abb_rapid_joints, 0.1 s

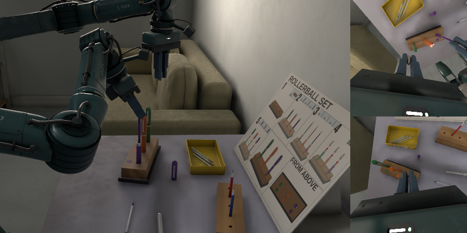R joints 73 6 -67 94 45 -100 -118, 511 51 193, 49 8 -87, 19 -98 2, 5. L joints 97 22 -80 56 -92 105 160, 592 178 257, 0 1 -100, -82 -57 0, 11. Torso joints 326. Base. Camera 373 -798 548, 24 89 -39, 97 -25 5
T_ROB_R: MoveAbsJ [73.1,5.7,-67.1,94.1,44.5,-100.2,-117.8], vmax, fine, tool0;
T_ROB_R: g_MoveTo 5.4;
T_ROB_L: MoveAbsJ [97.3,21.8,-80.1,56.1,-91.7,104.8,159.6], vmax, fine, tool0;
T_ROB_L: g_MoveTo 10.8;
Set_torso [325.8];
Set_base [0.0,0.0,0.0];

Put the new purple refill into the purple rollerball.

T_ROB_R: MoveAbsJ [72.5,5.9,-67.6,94.1,44.0,-99.6,-117.7], vmax, fine, tool0;
T_ROB_R: g_MoveTo 6.5;
T_ROB_L: g_MoveTo 0.0;
Set_base [0.0,0.1,0.0];
